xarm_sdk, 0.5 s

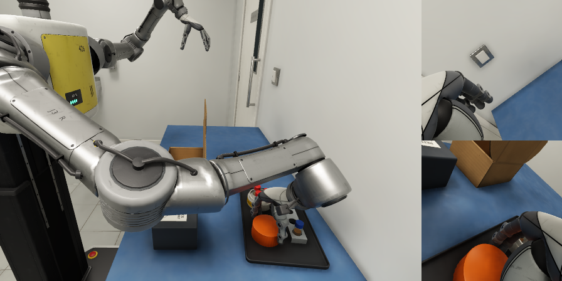R 678 -221 36, 0 0 -100, -36 93 0, 82, tips 11 3 134, 25 101 136, 7 101 135, -11 44 71. L 448 505 463, 0 0 -100, -100 0 0, 104, tips 9 10 133, 25 -112 135, 6 -113 135, -11 -113 131. Base. Camera 492 -668 480, 4 92 -40, 100 -3 4
right.set_servo_cartesian([677.9, -220.7, 35.6, -180.0, -0.1, -159.0])
right.set_gripper_position(670)
right.move_thumb(10.8, 2.9, 133.8)
right.move_index(25.4, 101.0, 135.7)
right.move_middle(6.8, 100.7, 135.2)
right.move_ring(-10.6, 43.7, 71.0)
left.set_servo_cartesian([448.2, 505.5, 463.3, 179.9, -0.1, -90.0])
left.set_gripper_position(850)
left.move_thumb(8.8, 9.9, 133.1)
left.move_index(24.9, -112.5, 134.8)
left.move_middle(6.5, -112.6, 135.3)
left.move_ring(-11.4, -113.2, 131.3)
base.move(0.0, 0.0, 0.0)

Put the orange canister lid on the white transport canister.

right.set_servo_cartesian([678.2, -221.0, 54.9, -179.9, -0.1, -159.0])
right.set_gripper_position(483)
right.move_thumb(12.1, 25.0, 133.1)
right.move_index(24.8, 90.7, 135.6)
right.move_middle(6.8, 89.3, 134.5)
right.move_ring(-10.6, 43.8, 68.5)
left.set_servo_cartesian([448.1, 505.6, 463.3, 179.9, 0.0, -90.0])
